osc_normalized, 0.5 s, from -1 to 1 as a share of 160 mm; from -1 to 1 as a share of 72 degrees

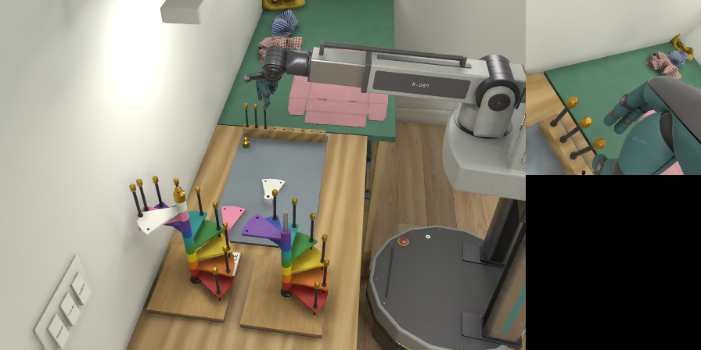R 725 -19 982, -1 3 -100, 49 -87 -3, 35, tips 15 23 122, 24 72 123, 6 72 123, -9 31 79, -18 32 70. Base. Camera 290 1380 1966, 23 -71 -67, -96 -27 -4

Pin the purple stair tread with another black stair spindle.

[0.001, -0.002, -0.129, 0.000, 0.000, 0.000, 0.63, 0.001, 0.040, 0.000, 0.000, -0.043, 0.000, 0.000, -0.035, 0.000, 0.000, 0.000, 0.000, 0.000, 0.000, 0.000, 0.000, 0.000, 0.000]
